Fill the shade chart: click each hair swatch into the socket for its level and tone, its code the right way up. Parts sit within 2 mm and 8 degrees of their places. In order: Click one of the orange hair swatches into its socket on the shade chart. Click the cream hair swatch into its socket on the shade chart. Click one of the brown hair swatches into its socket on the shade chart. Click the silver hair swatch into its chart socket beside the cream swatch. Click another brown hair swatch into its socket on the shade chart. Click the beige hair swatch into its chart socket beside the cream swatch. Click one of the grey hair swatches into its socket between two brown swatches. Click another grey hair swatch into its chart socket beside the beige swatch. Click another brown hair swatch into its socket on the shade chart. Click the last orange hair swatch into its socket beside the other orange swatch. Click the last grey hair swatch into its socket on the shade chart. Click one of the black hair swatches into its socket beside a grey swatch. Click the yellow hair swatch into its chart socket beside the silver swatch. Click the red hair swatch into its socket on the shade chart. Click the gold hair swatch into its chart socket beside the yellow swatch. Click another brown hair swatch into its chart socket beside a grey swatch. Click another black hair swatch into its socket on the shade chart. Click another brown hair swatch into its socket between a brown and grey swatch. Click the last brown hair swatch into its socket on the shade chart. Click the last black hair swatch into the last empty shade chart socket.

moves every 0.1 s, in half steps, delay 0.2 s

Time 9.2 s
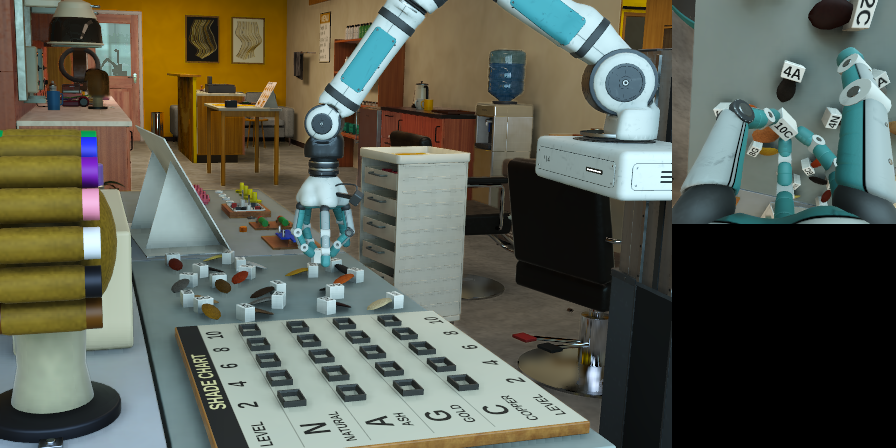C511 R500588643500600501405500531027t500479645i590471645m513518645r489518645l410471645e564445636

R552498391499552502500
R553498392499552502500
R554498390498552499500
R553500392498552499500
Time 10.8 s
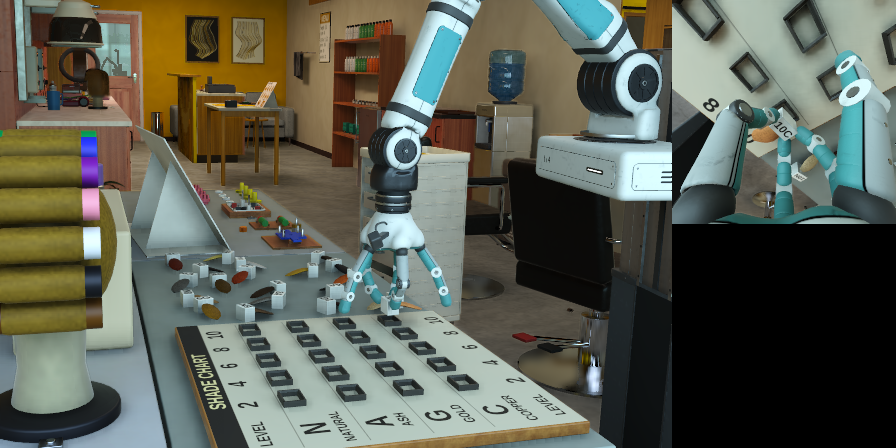C511 R527594585500600500471500596028t500478645i588471646m513518645r488517645l412471646e572442604

hold
hold
R501498506
hold
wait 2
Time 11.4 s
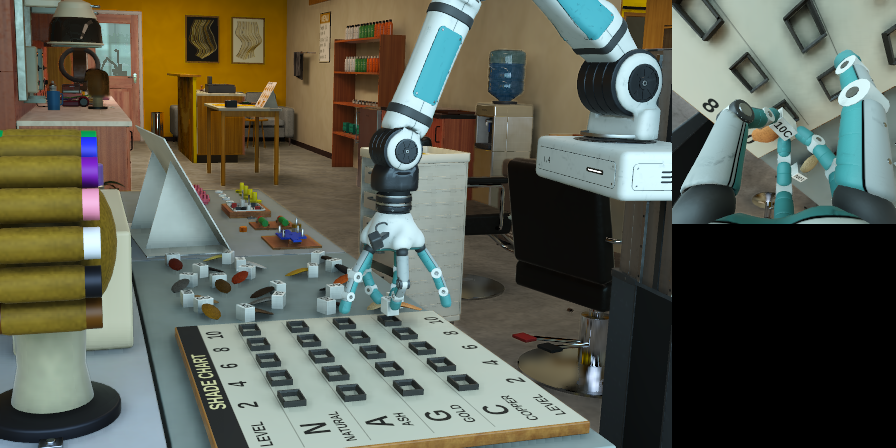C511 R527594585500600500471500596028t500478645i588471646m513518645r488517645l412471646e572442605

R502500504500506500500
R502504507500510500500
R504504505
hold
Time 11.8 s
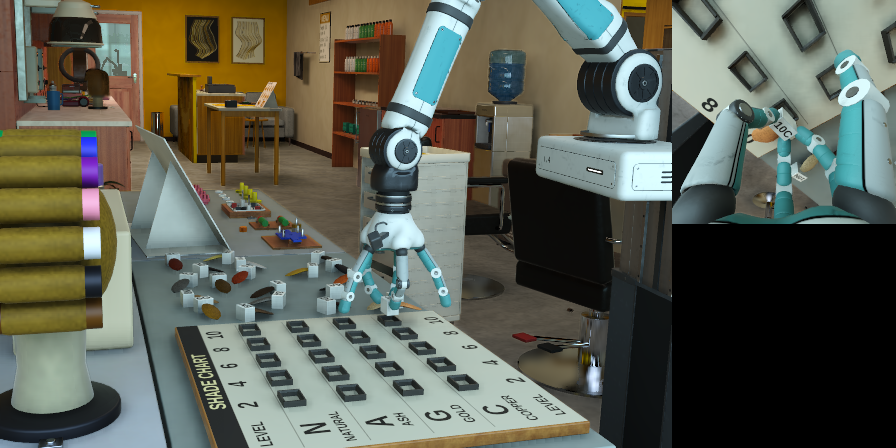C511 R527595586500600500475500597028t500478645i588471646m513518645r488517645l412471646e571442605

hold
hold
R500502503
R500506503
R502508501
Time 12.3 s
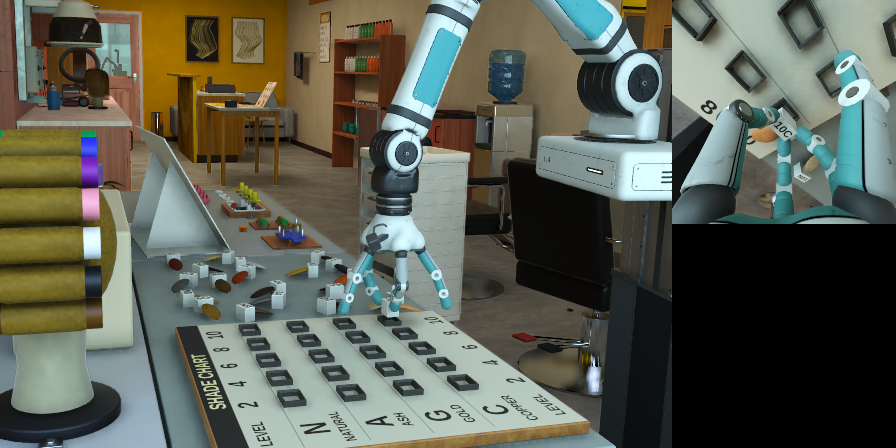C511 R527595586500600500476500597028t500478645i588471646m513518645r488517645l412471646e571442605

R502510501
R503512502t501520488i501500499m491484490l499500499
R503514502
R502516504
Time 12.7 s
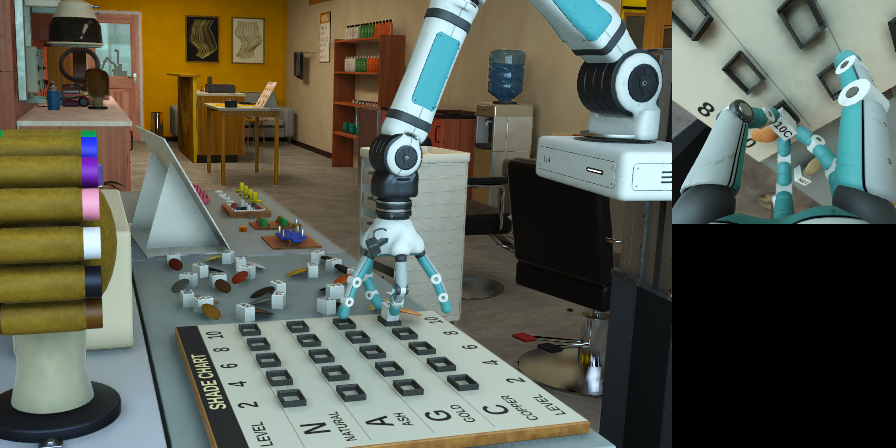C511 R527597585500600500476500597027t500478645i588471646m513518645r488517645l412471646e570444604

R502518504t501523486m490482489r510482489
R503526502t501525484m488481487r511480487
R503530502t500528481m485480485r515479484
R504530505r515479485
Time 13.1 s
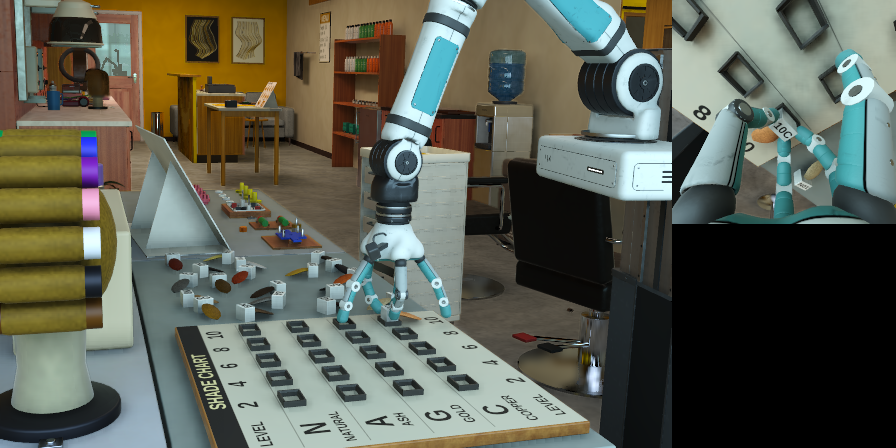C511 R527599585500600500475500597027t500478645i589471645m513517645r488517645l411471645e569445604

Rt500527482
R504520505
R504510505
R504502505
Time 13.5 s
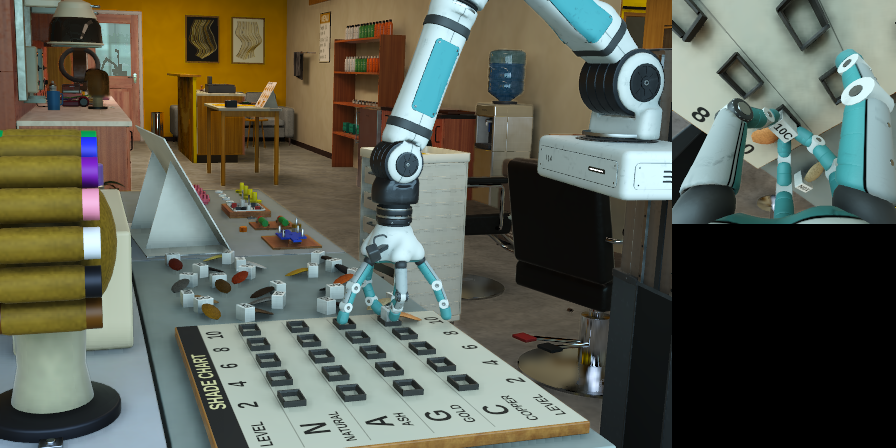C511 R527599585499600500476500597026t500478644i589471645m512517644r488517644l411471645e569446604

R504496505
R502494504
R502494504
hold
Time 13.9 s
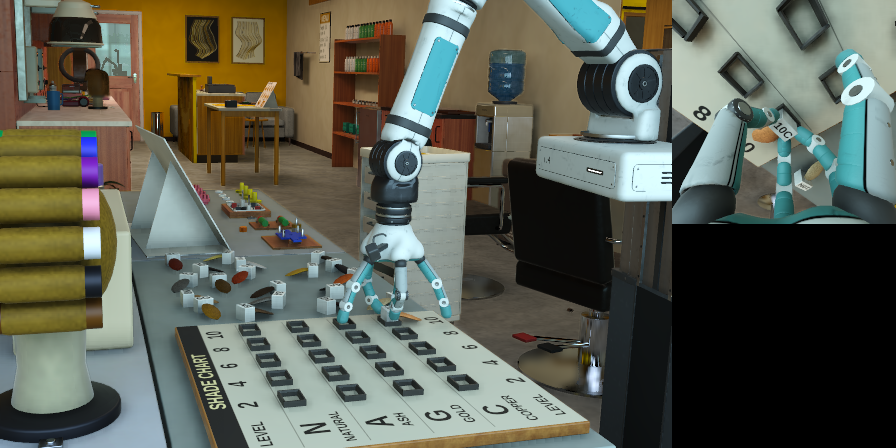C511 R527599585500600500476500597027t500478644i589471645m512517644r488517645l411471645e569445604

hold
R502496504t500515492m492489494r508489493
R502498504t500501500m499500500r500499500
Rt500499500m500501500r500501500
R502496504r500501500
R503492502t500500499m500500499r500501499
R502486504m501501499r499501499
R503474510t500499499m502502500r498502500
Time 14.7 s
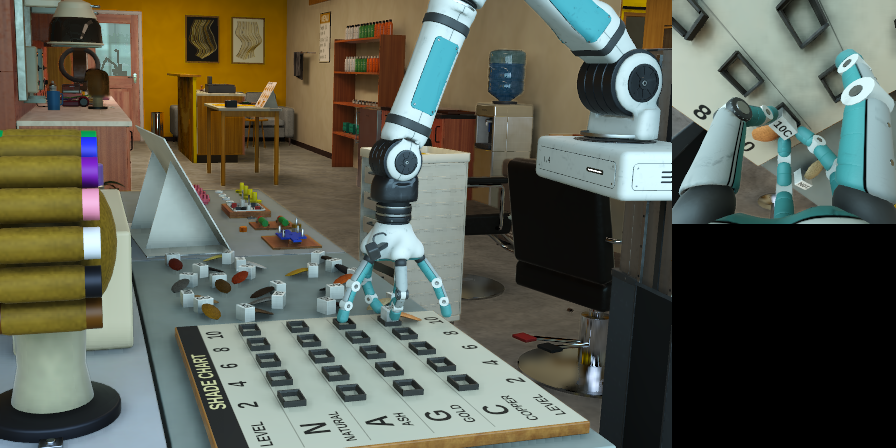C511 R527598586500600500476500597031t500474645i589471645m513519645r488518645l411471645e570444604

R503464520500496500500t500500499m501501500r499501500
R505460542500492500500t500498499i502500499m502502500r498502500l498500499
R510464563500486500500t500497501i511496494m502504501r496504501l489496494
R511472584500482500500t500496502i516495491m503504502r496505502l484495491
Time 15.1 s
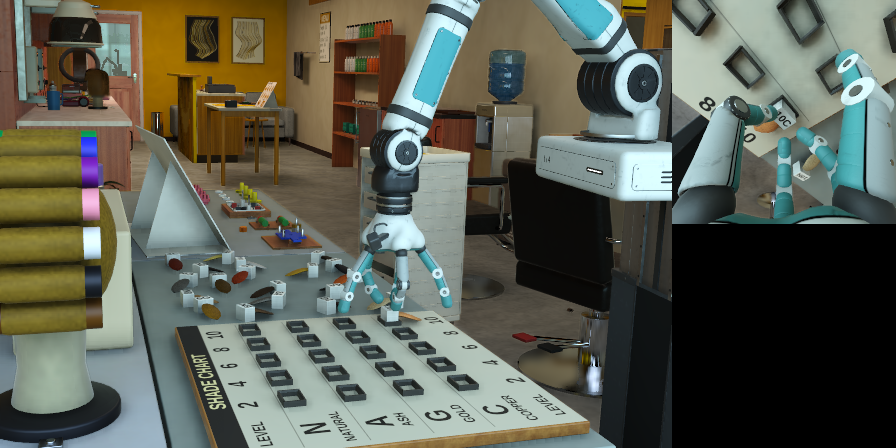C511 R528592590500600500473500596034t500474644i589471645m515520644r486520645l410471645e573439608

R511484600500478500500m503504502l485495490
R512498605500476500500t500498501i512496491l488496491
R513510601500478500500i509497493r499501500l491497493
R514520584501482498500i507498494r499501500
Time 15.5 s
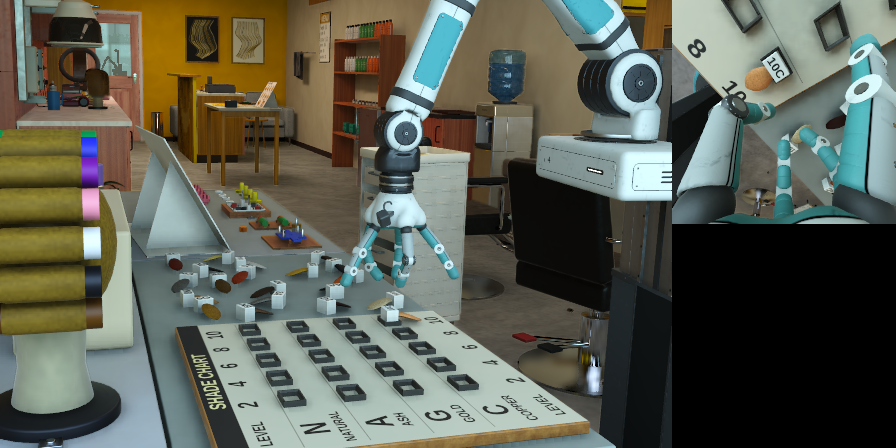C511 R530588607500600500460500592044t500470646i604466637m517524646r483524647l395466636e575435619

R510528563503486500500l497499497
R506528538502492501500
R504524518500496500500l498499498
R502514507l496499496
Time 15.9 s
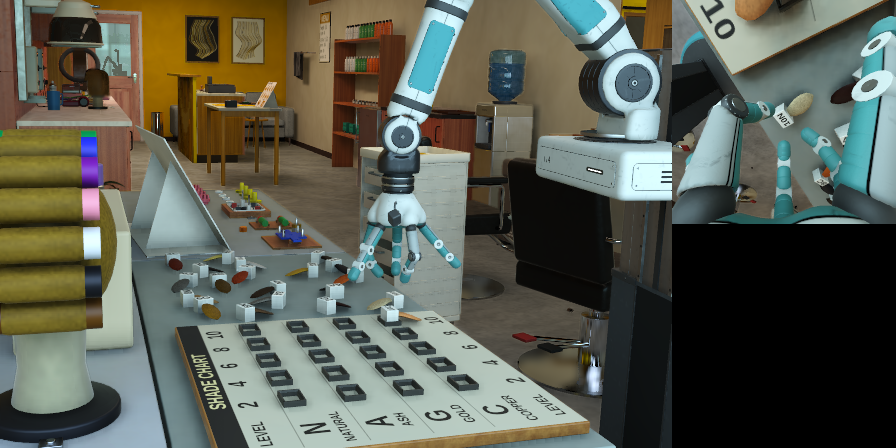C511 R531593623500600500449500586046t500469646i612464630m518525646r482525647l389464631e571437626

R502508501i501500499l497499497
hold
hold
hold
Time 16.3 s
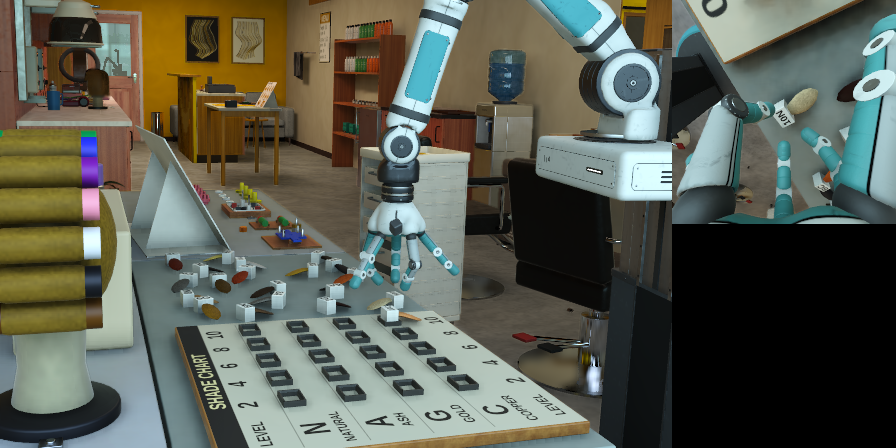C511 R532596624501600500448500586046t500469646i612464629m518525646r482525647l389464631e569439627

hold
R502506501500508500500
R502514501500514500500t500501500m499499500r501498500
R502522501500510500500t500505500m497496500r503496500
R502524501t500508500m495493500r505493500
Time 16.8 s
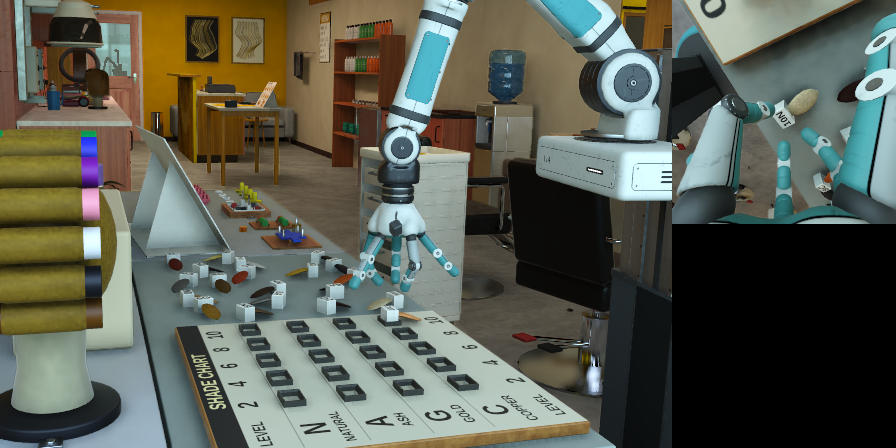C511 R532598624501600500453500588045t500469646i613464629m518525646r482525647l389464631e568440626

R502518501t500505500m497496500r503496500
R503512502t500505500m497496500r503496500
Rt500505498i499500501m497496498r503496498l499500499
Rt500516491i495501504m491488492r509487492l501500501
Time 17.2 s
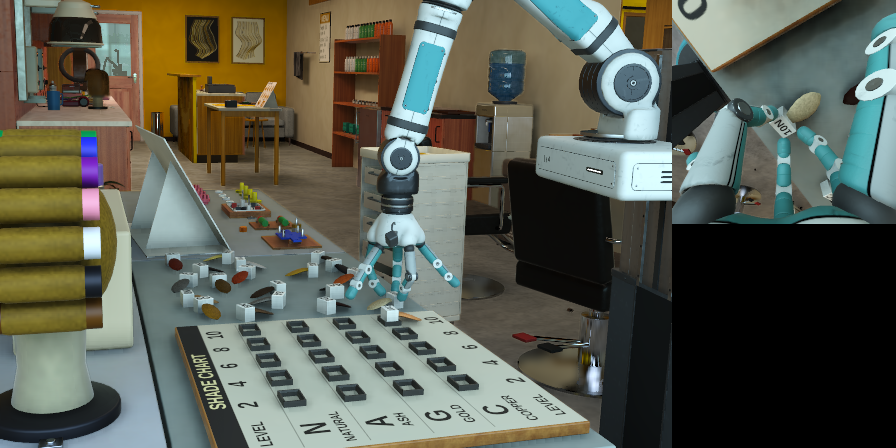C511 R532601624501600500454500589033t500476646i613464629m514520647r485520647l389464631e565443626

R502500501t500526483i494502505m485480486r515480485l504501503
Rt500526482i494502505m485480485r515479485l506502505
R502492501t500527482i494502505m485478485r516478484l507502505
R502482501t500527482i494502505m485478484l506502505
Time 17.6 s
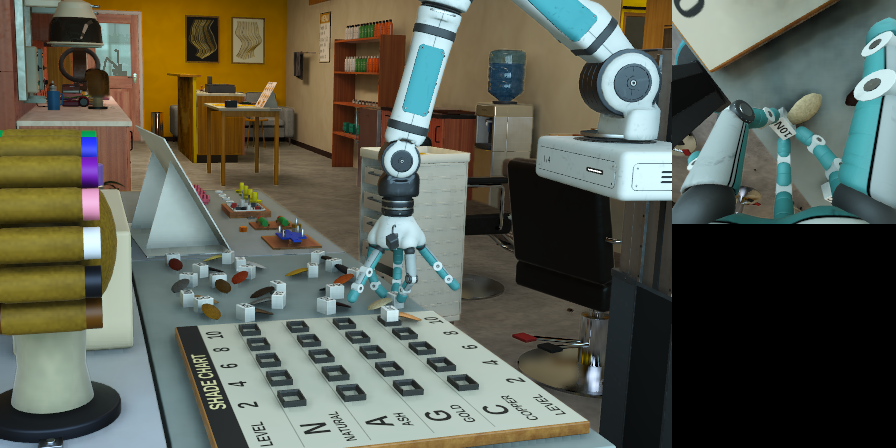C511 R532602624501600500454500589028t500479645i608465633m513518645r487518646l393465634e565443626

R500466500499498502500i494502504l506502504
R495454496499492502500i494502504l506502504
R486448489500480500500i493502504
R476450479501466498500i493502504l505502503
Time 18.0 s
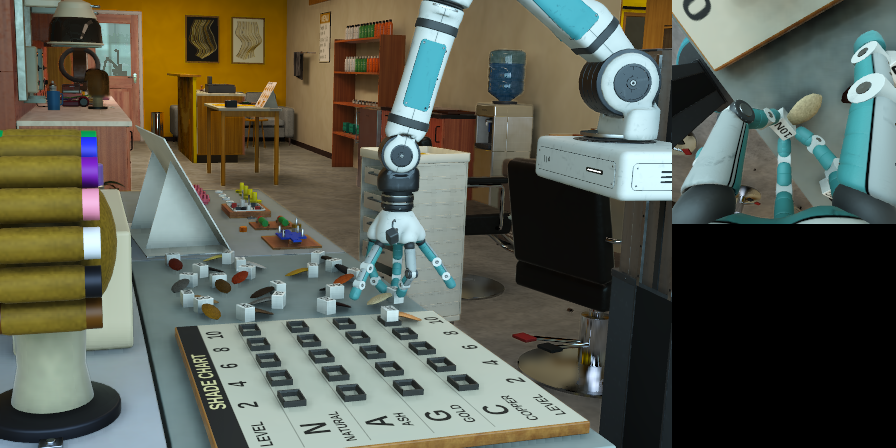C511 R531596624500600500452500588028t500479645i600468639m513518645r487518646l401468640e570439626

R463462466500448500500i493502504l505502503
R453476456500434500500i494502503
R447490451500426500500i494502503l504501502
R445496450500422500500
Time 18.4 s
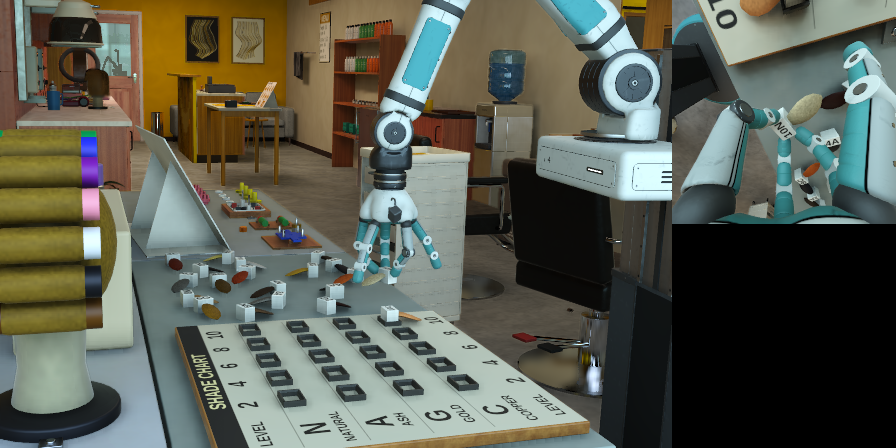C511 R525588618500600500429500570028t500479645i594470643m513518645r487518646l405469643e573436623

R445498450500420500500
R445498450499420502500m485477484r515477483l502501501
R444498449497422500500
R442498450498422499500
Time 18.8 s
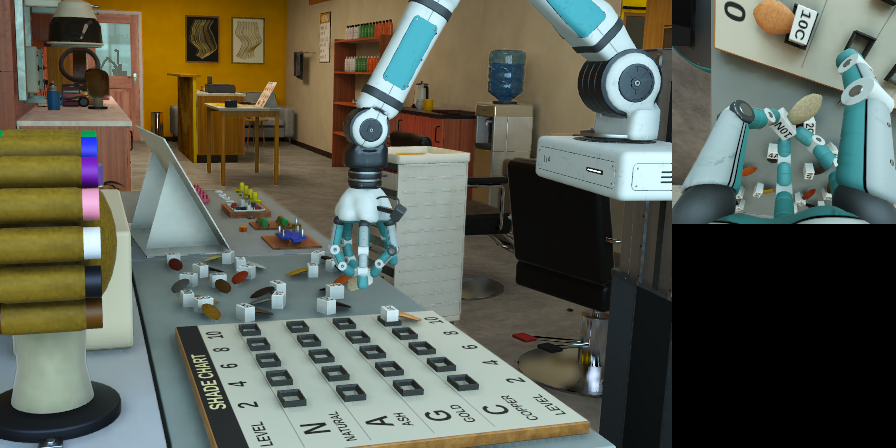C511 R511588605500600501401500512028t500479645i589471645m513518645r487518646l408470644e568441617

R445500450500420500500
R445500450499420502500m486477484l502500500
R445498450499422502500
R442498450499422502500
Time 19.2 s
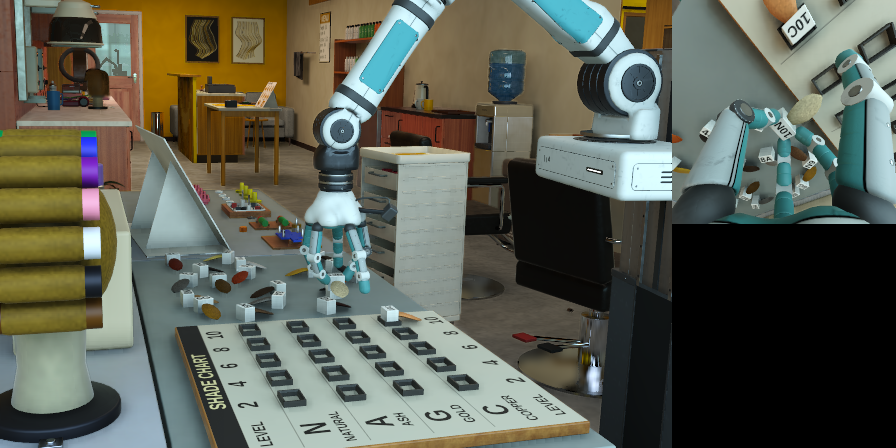C511 R500588596501600500408501461028t500479645i589471645m512518645r487518646l409471645e563448612

R442498450499420502500
R445498450499420502500
R445498450499420502500
R445498450500422500500
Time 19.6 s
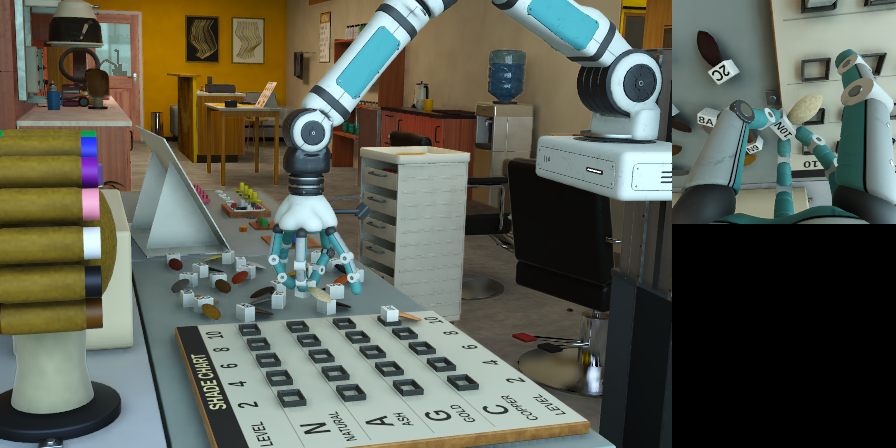C511 R486588583500600500451500413028t500479645i589471645m513518645r487518646l411471645e559457607

R445502453500424500500
R450508456499428502500
R460516464499440502500
R471520472499456502500
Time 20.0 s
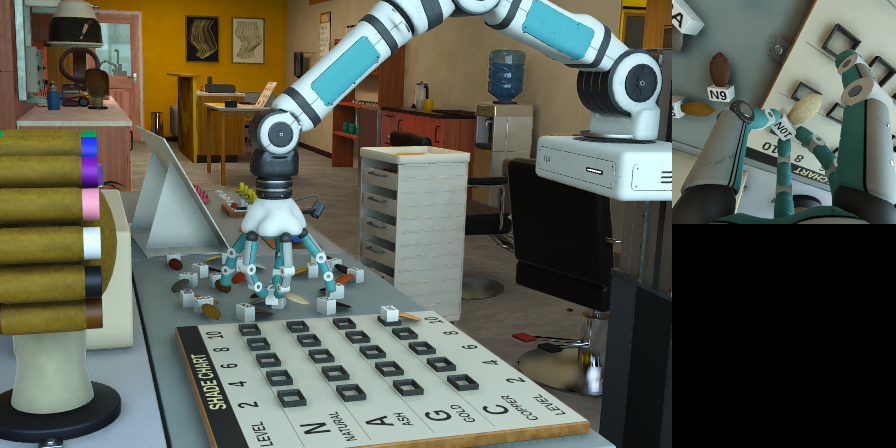C511 R476588573501600500499500400028t500479645i589471645m513518645r487518646l411471645e554469602

R484520485499474502500
R492516494499488502500
R497510500
R500504503
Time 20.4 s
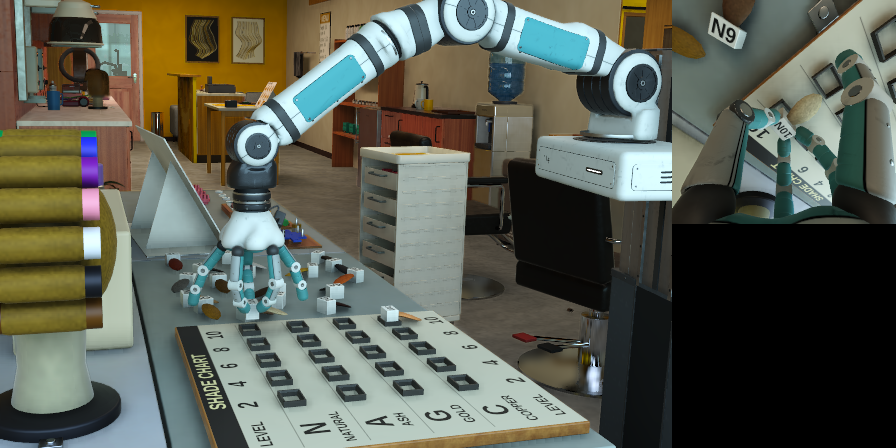C511 R470593568500600500528500404028t500479645i589471645m513518645r487518646l411471645e552478600

R502500504500500500500
hold
R502498501
hold
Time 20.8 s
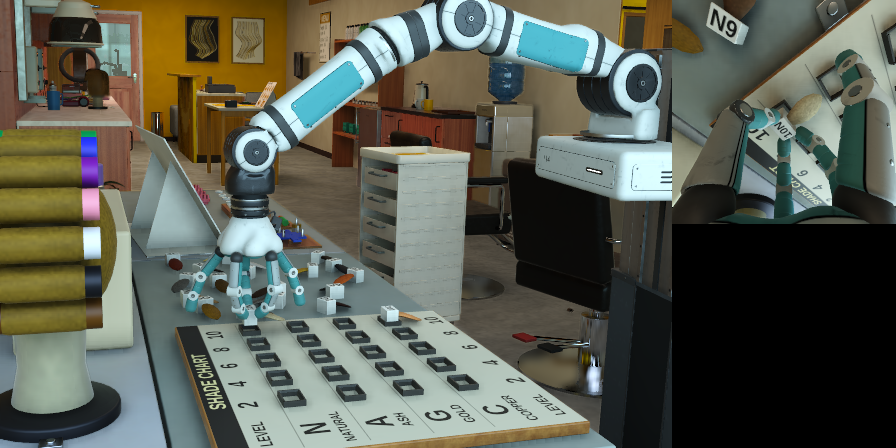C511 R470594568500600500528500404028t500479645i589471645m513518645r487518646l411471645e551479600

hold
R503502502500498500500
R504506501500496500500
R504508501
R502508501
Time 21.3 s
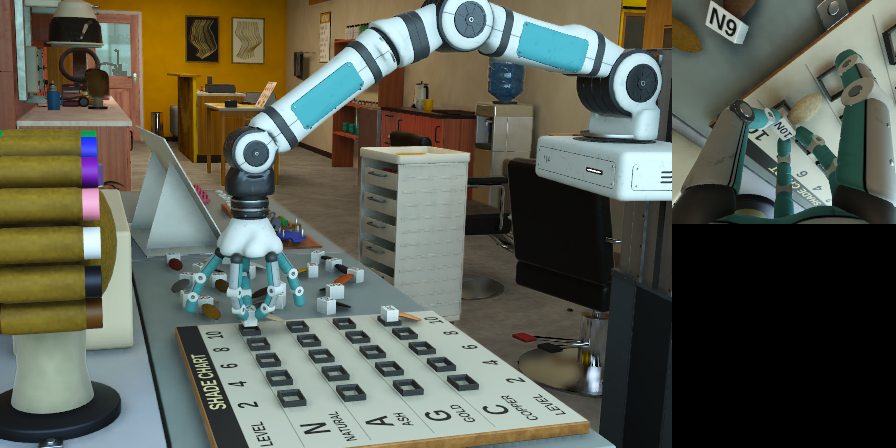C511 R470595567500600500530500405028t500479645i589471645m513518645r487518646l411471645e551479599

R500512503
R503514502
R503518502
R503522502
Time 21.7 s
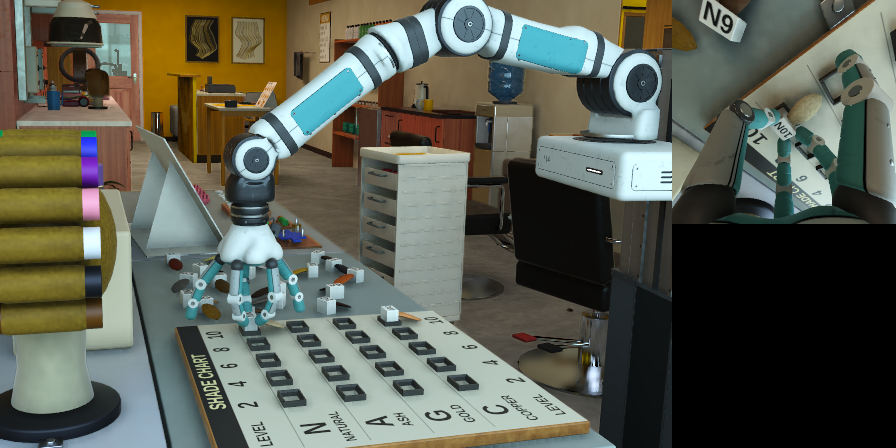C511 R470598567500600500530500405027t500479645i589471645m513518645r487518645l411471645e551481599

R503532502
R503538502t500527481m485479484r515478484
R503540502
hold
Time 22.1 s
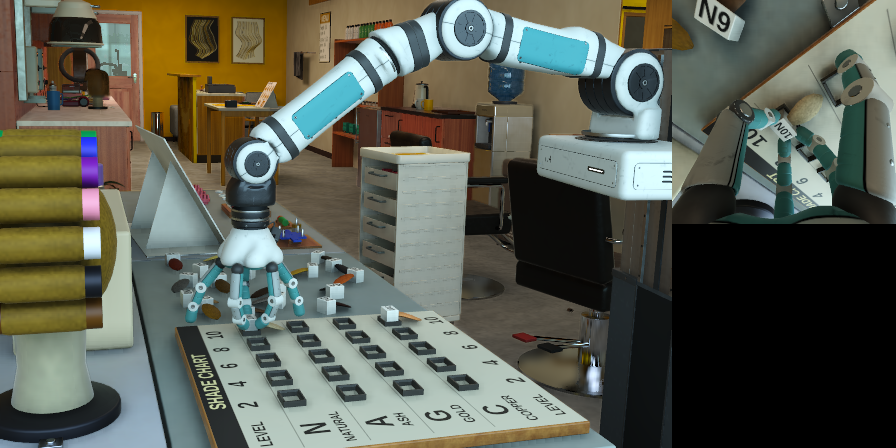C511 R470599567499600500530500405027t500479644i589471645m513518645r488518645l411471645e550483599

R505528504
R505514504
R502504504
R502496504
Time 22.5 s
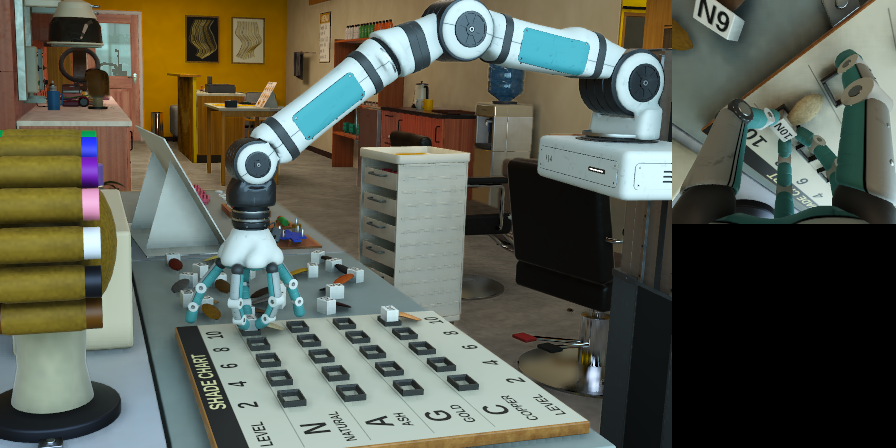C511 R470599567500600500530500404027t500479644i589471645m513518644r488518644l411471645e550483599

R503492502
R503492502
hold
R502492504
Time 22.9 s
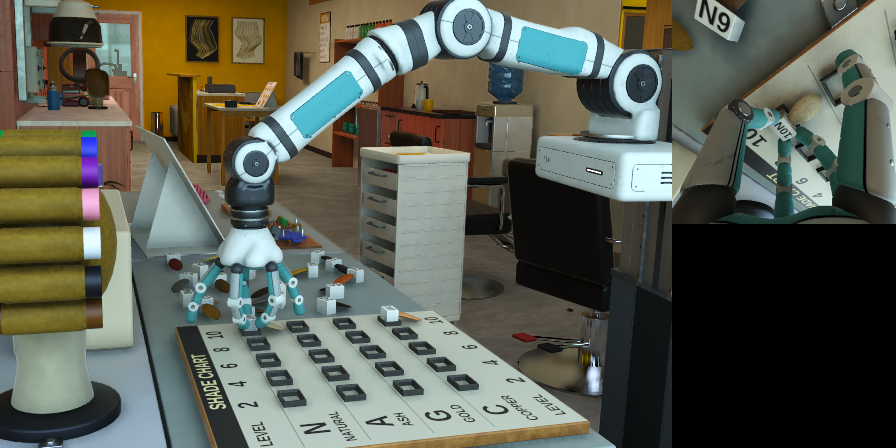C511 R470598567500600500530500405027t500479644i589471645m513518644r488518645l411471645e551482599

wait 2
R502496504t500515492m492488493r508488493
Rt500499500m500499500r500499500
Rm500501500r500501500
R503496502
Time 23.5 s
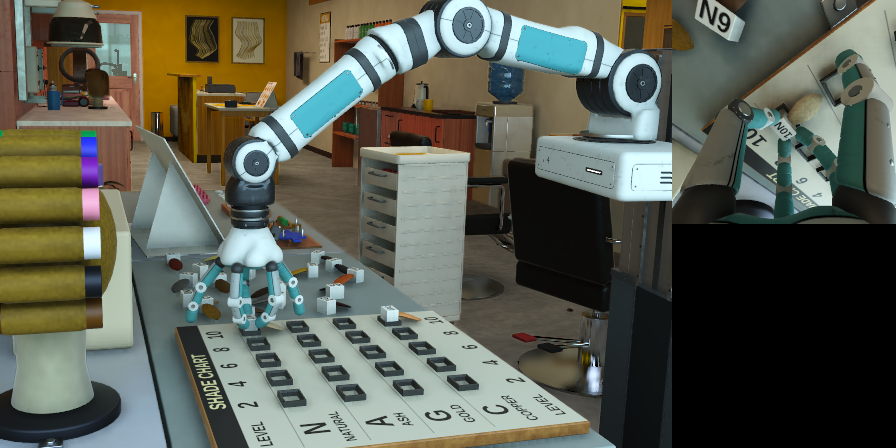C511 R470598567500600500530500405028t500478644i589471645m513518645r487518645l411471645e551481599

R503492502t500500499m500500499r500500499
R503486502t500499499i502499499m501500499r499500499l498500499
R511476506t500497500i503499499m502502499r498502499l497499499
R521466512500498500500t500498501m501501500
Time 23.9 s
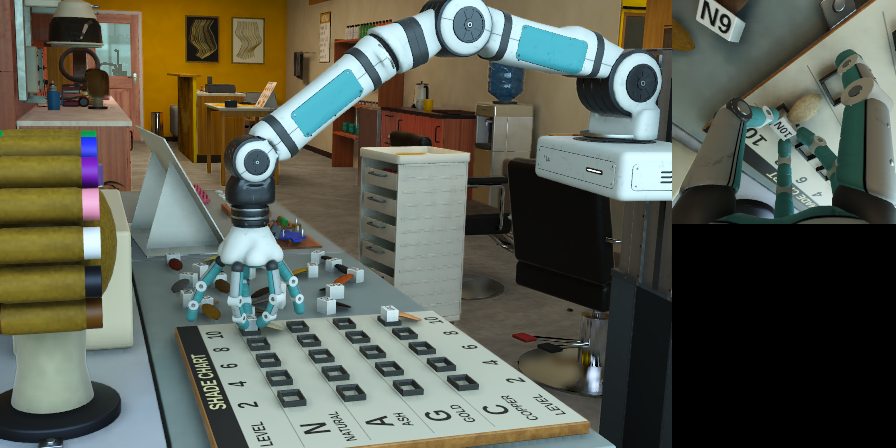C511 R470597567500600500530500405033t500476644i589471645m514520645r486521646l411471645e551480599

R541462522t500496501i507498497m502503501r498503501l493498497
R566464533500498500500t500496501i513496492m503503501r497503501l488496493
R588472543500498500500t500496501i515495490m503503501r498503501l485495491
R605482551500496500500t500497501i513496490m502503501r498502501l487496491
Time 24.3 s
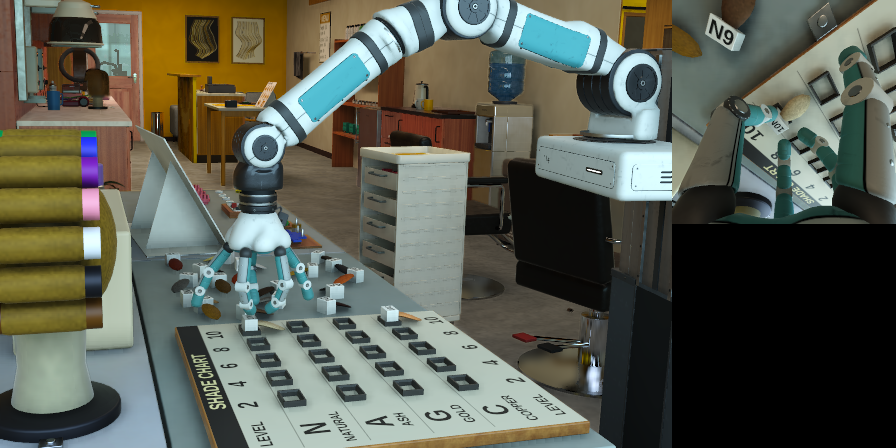C511 R476591570500600500531500405039t500473645i595469643m516522645r484523645l406469642e555466601

R610492554t500498501i509497492l490497492
R606498552501496498500i506498495m501501501
R588500543l497499497
R566502533500498497500t500499500i502499498l497499497
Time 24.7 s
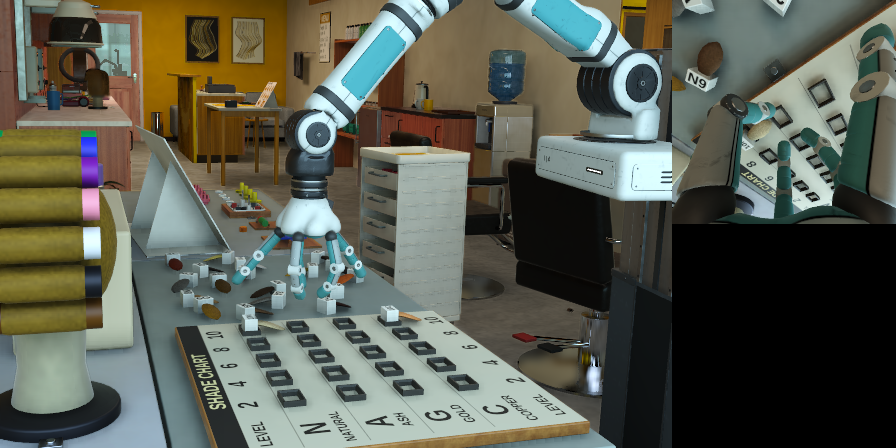C511 R498588581499600500533500406046t500469646i609464632m518525646r482525646l390464632e565449606

R540502521
R520502510
Ri503499497l497499497
R503498502l497499497
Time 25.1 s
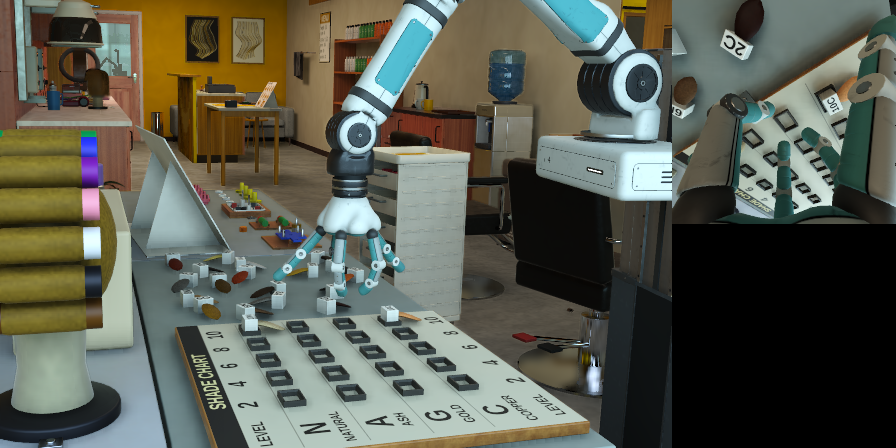C511 R510588586500600500534500406047t500468646i610464632m519525647r482525647l390464631e568444608

hold
hold
hold
B502499500
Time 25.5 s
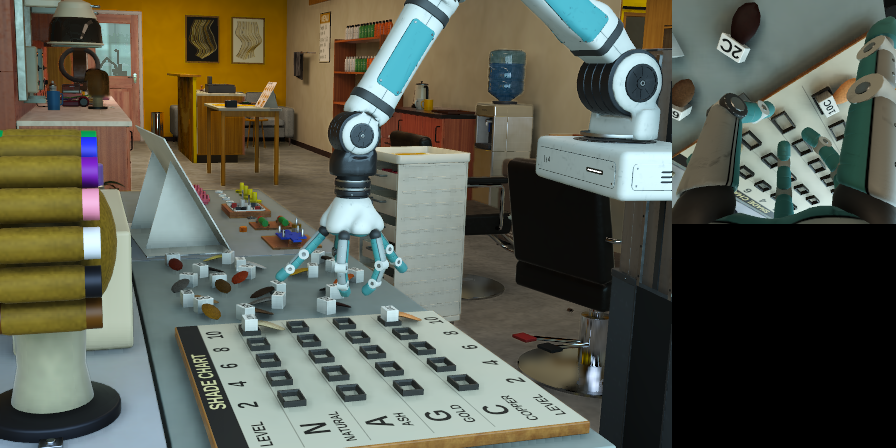C511 R510588586500600500534500406047t500468646i611464630m519525647r482525647l389464631e568444608

B509496500
B519492500
B528488500
R496502502500500500500 B536484501
R499500502 B542482501
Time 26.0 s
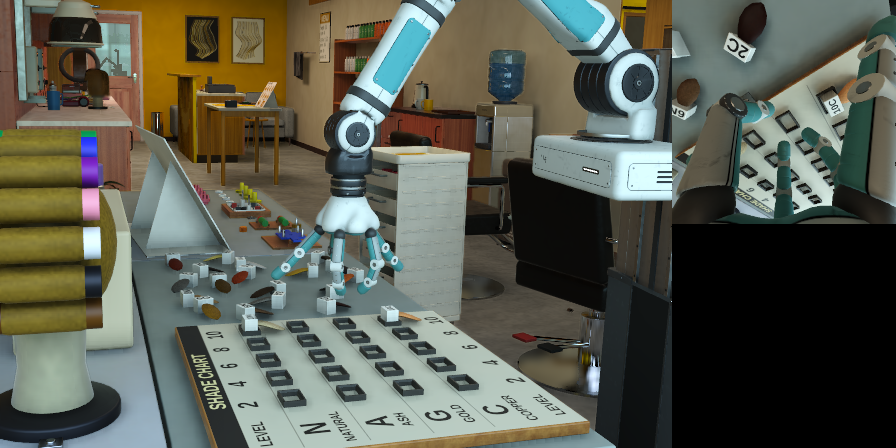C511 R503588588500600500534500406047t500468646i612464630m519525647r482525647l389464631e560445609

B545480500
B546480500
B545481501
B542482501
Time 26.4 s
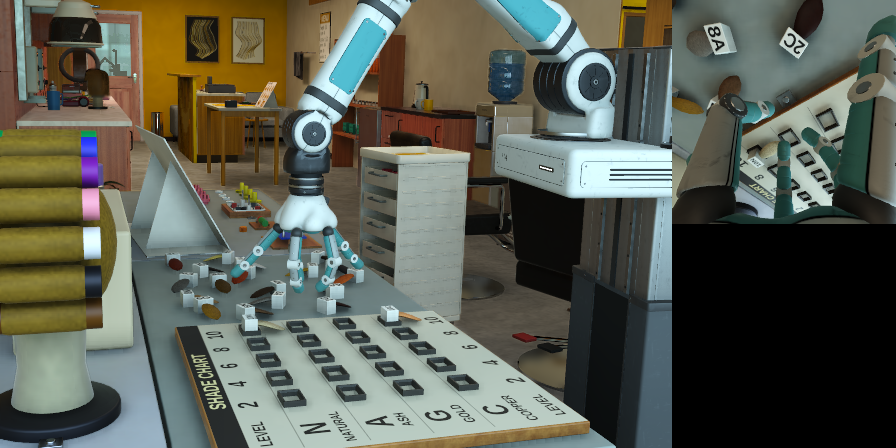C511 R485588592500600500534500406047t500468646i612464630m519525647r482525647l389464631e541444614

B536484500
B528488500
B520492500
B510496500
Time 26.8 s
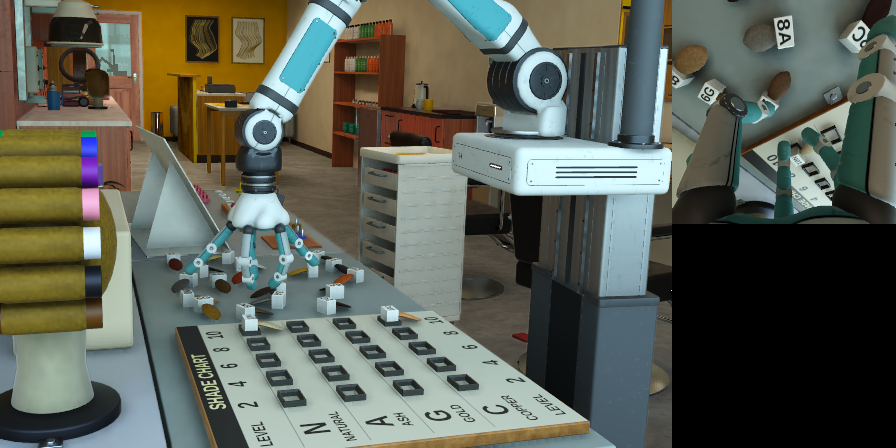C511 R467588595500600500535500406047t500468646i612464630m519525647r482525647l389464631e524444617

hold
hold
R502508504 B500500500
R497522508
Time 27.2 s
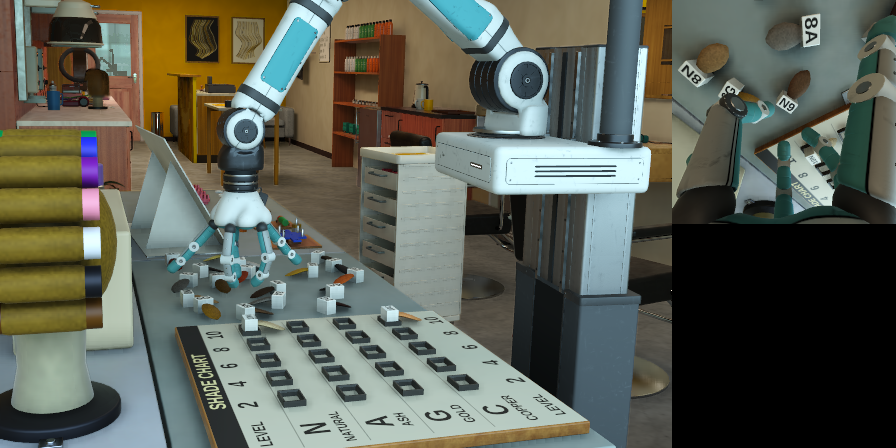C511 R464588596500600500535500406047t500468646i612464630m519525647r482525647l389464631e522444618

R494532511
R497532510
R503522510
R504510505
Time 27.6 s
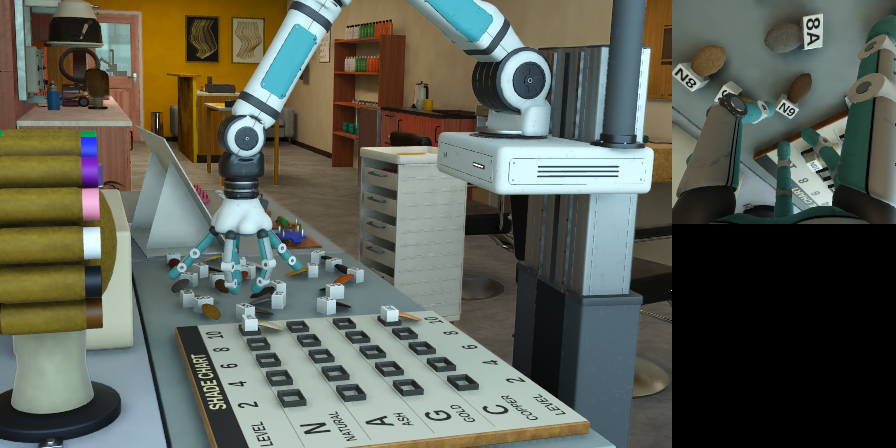C511 R463594598500600500535500406047t500468646i612464630m519525647r482525647l389464631e518448617

hold
hold
R500498503
hold
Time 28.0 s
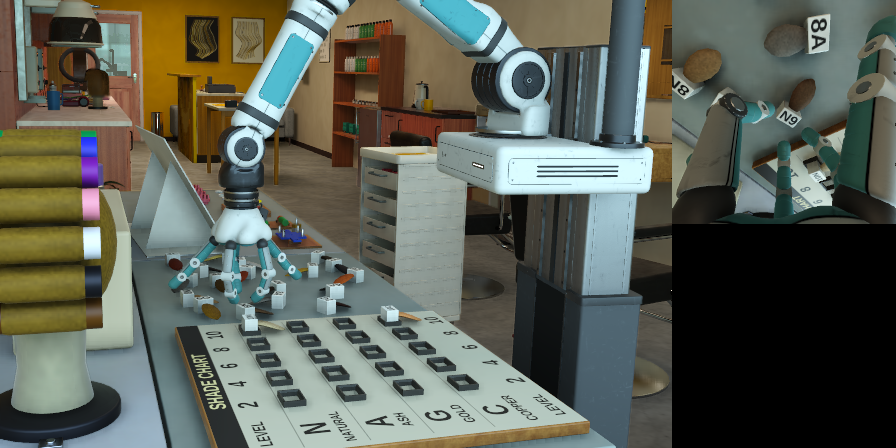C511 R463596598500600500535500406047t500468646i612464630m519525647r482525647l389464631e517449617

hold
R502494501
R503490502
R503486502
R506486502
R509492502
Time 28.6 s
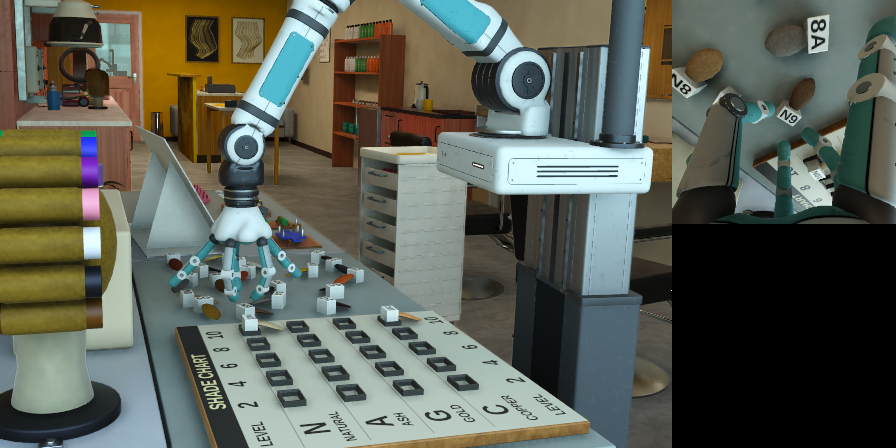C511 R463594598500600500535500406047t500468646i612464630m519525647r482525647l389464631e518448617

R509498502
R507504501
R504510501
R503510502
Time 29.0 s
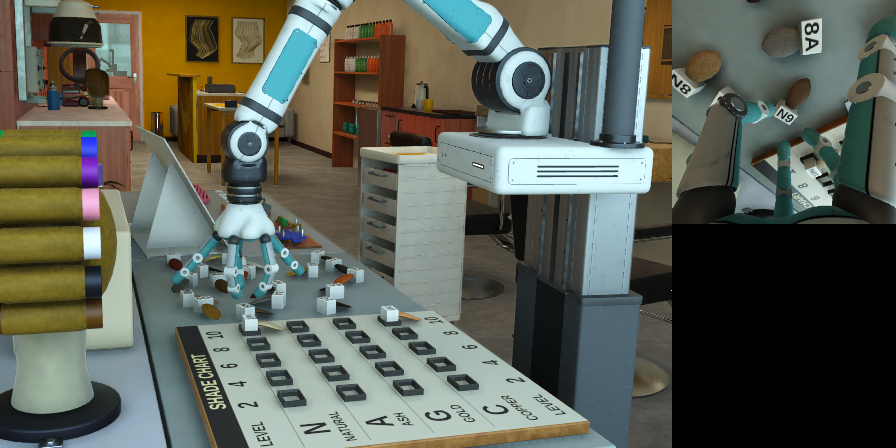C511 R464594598500600500535500406047t500468646i612464630m519525647r482525647l389464631e519447617

R503506502
hold
hold
hold
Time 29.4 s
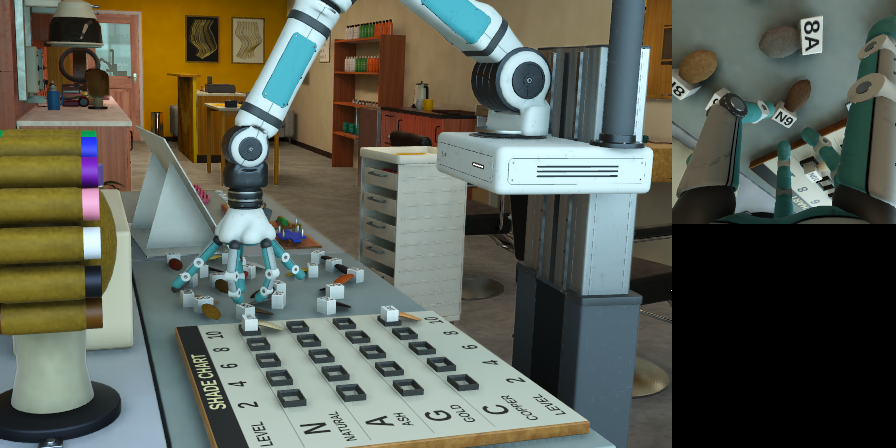C511 R465596598500600500535500406047t500468646i612464630m519525647r482525647l389464631e518448617

R500506503500498500500
R500514503t500501500i501500499m499499500r501499500l498500498
R502522504t500504500m497496500r503496500
R500524503499500502500t500508500m495493500r505493500
R500520503t500510500m494492500l498499498
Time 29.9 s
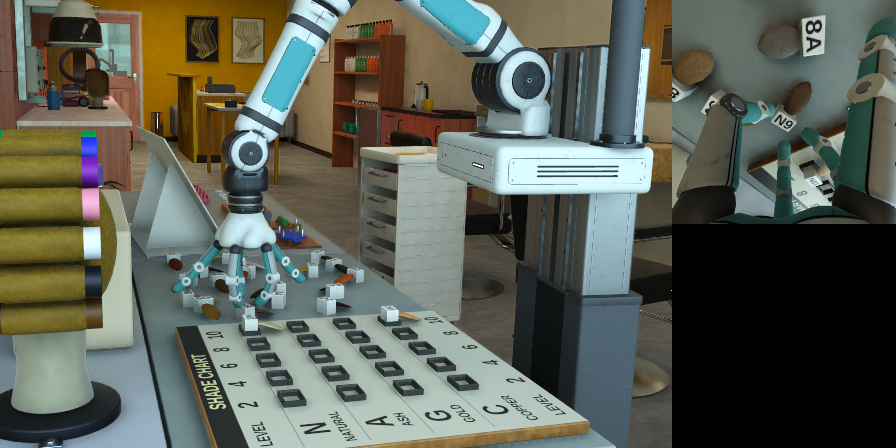C511 R465599598500600500535500406044t500469646i611464631m518524647r483524647l389464631e516450617

R502510501t500504500m497496500
R502502501t500504500m497496500r503496500
Rt500505497m496495497r503496497
Rt500517491i499500500m490487492r509488492l501500501
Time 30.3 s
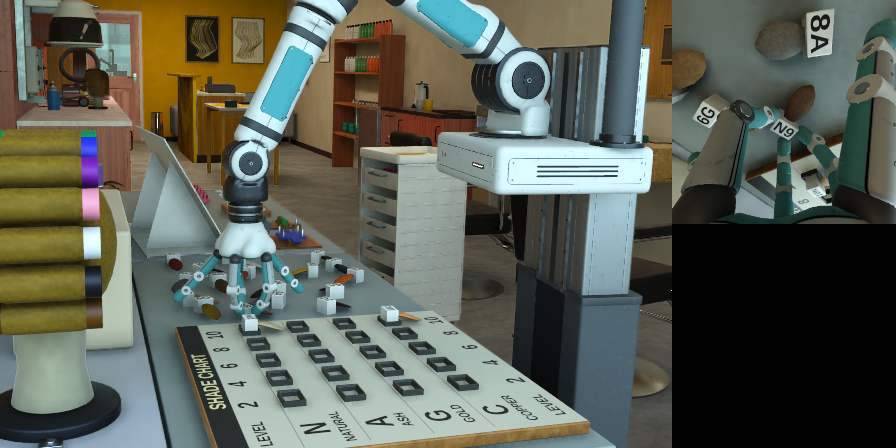C511 R465602598500600500535500406030t500477647i610464632m514519647r487518647l389464631e515452616

Rt500526483i496501503m485480485r514481486l505501504
R503492502t500520488i494502505m488484489r510486491l508503507
R503482502t500516491i495502504m490485490r508489493
R501468498i497501502r508490493l506502505
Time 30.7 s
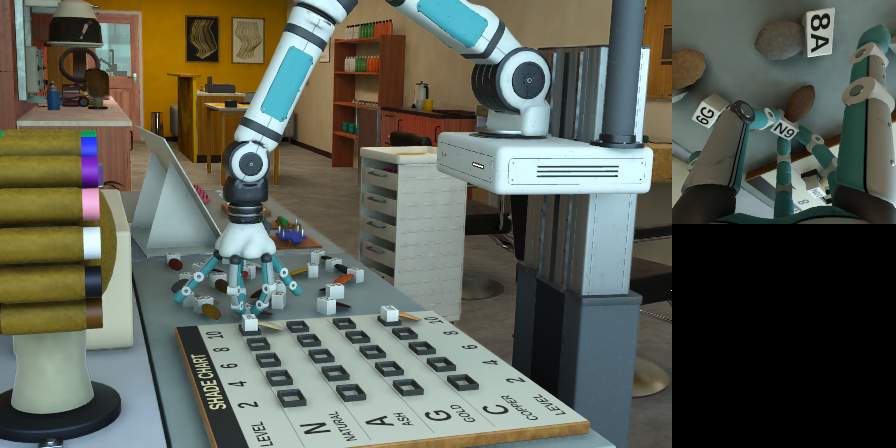C511 R465601598500600500535500406025t500479645i603467638m512518646r489515645l394466635e515452616

R503454490500502500500t500517490l505501503
R509448472500506500500
R514450450500510500500i502499499m490484490l502501501
R520462422500514500500l505502503
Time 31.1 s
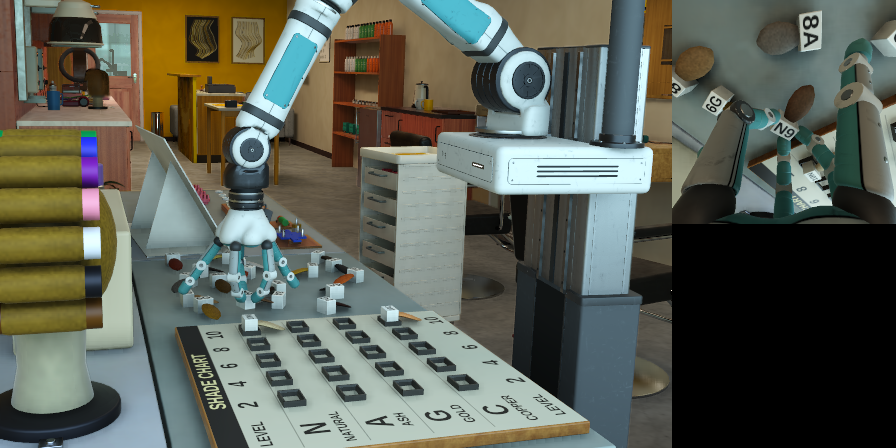C511 R465593595500600500534500406025t500479645i597468642m513518646r489515645l400467640e520446616

R523476402500516500500m489484489l506502504
R526488388500518500500t500519489i501500499m488483488r509488492
R526496384498520499500t500521487m487481487r510486491l504501502
R528498382498520499500t500524485i499501501m486479485r512485489l501501501
